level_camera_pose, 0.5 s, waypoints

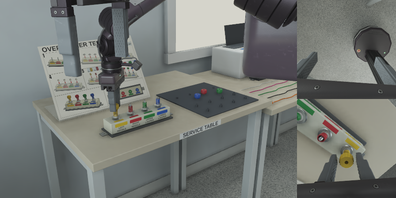R -124 364 941, 0 100 0, -20 0 -98, 36. L -72 88 421, 0 100 0, 44 0 90, 110. Base. Camera 1308, -1 34 94, 100 3 0
R469591485500600500480500402036 L482522355500600500544500590110 B500500500

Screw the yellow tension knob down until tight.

R469591485500600500582500443036
